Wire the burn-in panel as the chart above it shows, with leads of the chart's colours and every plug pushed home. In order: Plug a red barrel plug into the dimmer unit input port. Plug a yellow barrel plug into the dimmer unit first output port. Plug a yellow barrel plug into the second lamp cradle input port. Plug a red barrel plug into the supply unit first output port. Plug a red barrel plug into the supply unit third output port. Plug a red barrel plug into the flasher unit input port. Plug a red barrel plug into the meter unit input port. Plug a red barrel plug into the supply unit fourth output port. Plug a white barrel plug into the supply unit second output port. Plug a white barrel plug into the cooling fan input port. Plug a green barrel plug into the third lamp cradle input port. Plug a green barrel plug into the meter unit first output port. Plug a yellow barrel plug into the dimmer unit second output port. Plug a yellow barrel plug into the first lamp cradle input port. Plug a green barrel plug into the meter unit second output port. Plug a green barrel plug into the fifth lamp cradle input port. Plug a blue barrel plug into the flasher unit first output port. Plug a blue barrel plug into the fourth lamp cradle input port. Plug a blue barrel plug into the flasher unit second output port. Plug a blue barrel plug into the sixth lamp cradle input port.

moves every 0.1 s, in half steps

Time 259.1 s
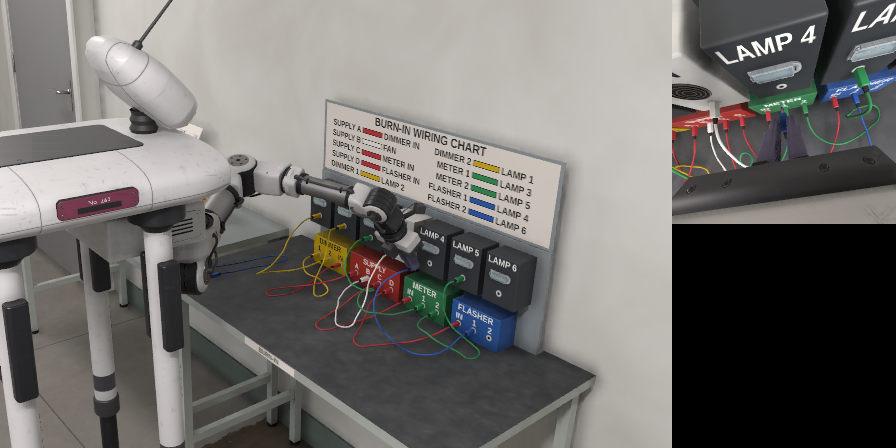C521 R561691686543581539567500425010e450637693

R519500506
R534498513500502500500
R534500516
R524500518
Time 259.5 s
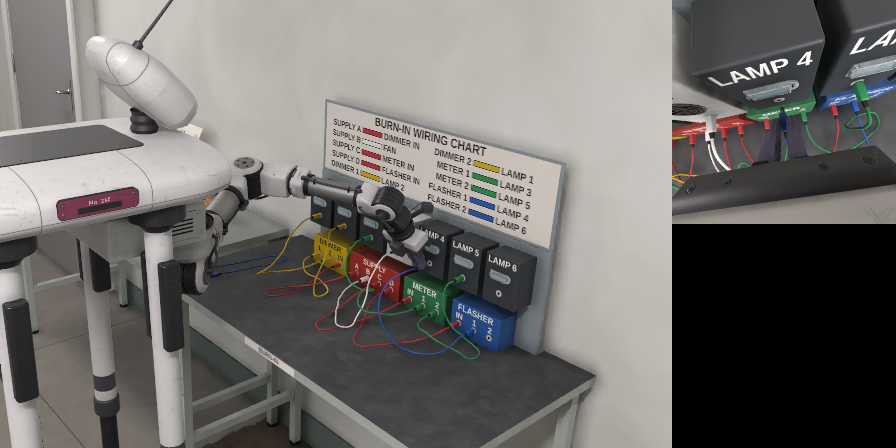C521 R566691689543582538566500425010e454639693

R521498518
R521498518
R523500519e514500496
R527500520e515498494
